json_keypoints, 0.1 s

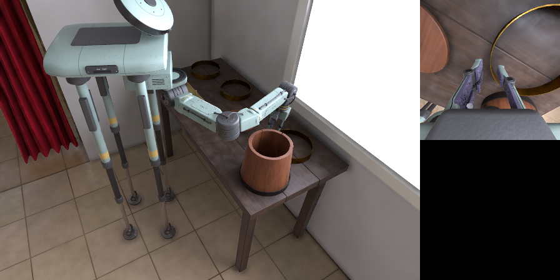R 729 -69 88, -8 5 -99, 79 -60 -10, 30. Base. Camera 293 -1200 1103, 7 72 -69, 100 -8 1
{"arm": {"points": [739.6, -76.0, 207.3, 709.6, -54.5, 90.4, 749.4, -84.5, 85.4]}, "base": [0.0, 0.0, 0.000]}

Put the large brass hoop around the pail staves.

{"arm": {"points": [738.6, -75.6, 184.7, 708.4, -53.2, 68.1, 748.2, -83.0, 62.7]}}
